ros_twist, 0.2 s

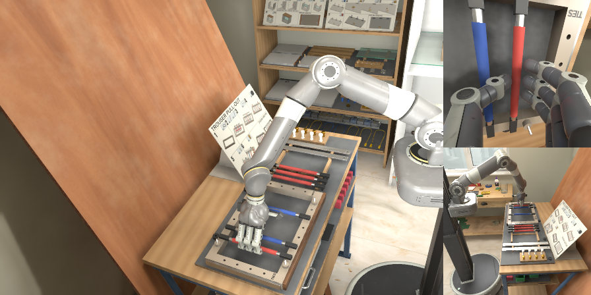R 631 255 920, 6 25 -97, 22 94 25, 17, tips 0 -21 176, 30 19 178, 0 19 178, -30 19 178. Base. Camera 372 1226 2060, 26 -78 -58, -97 -23 -12

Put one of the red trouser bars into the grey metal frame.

twist: {linear: {x: 0.002, y: 0.001, z: 0.033}, angular: {x: 0.00, y: 0.00, z: 0.00}}
gripper: {position: 0.019}
thumb: {thumb_x: 0.000, thumb_y: -0.006, thumb_z: -0.004}
index: {index_x: 0.000, index_y: 0.005, index_z: 0.000}
middle: {middle_x: 0.000, middle_y: 0.005, middle_z: 0.000}
ring: {ring_x: 0.000, ring_y: 0.005, ring_z: 0.000}
cmd_vel: {linear: {x: 0.000, y: 0.000}, angular: {z: 0.00}}
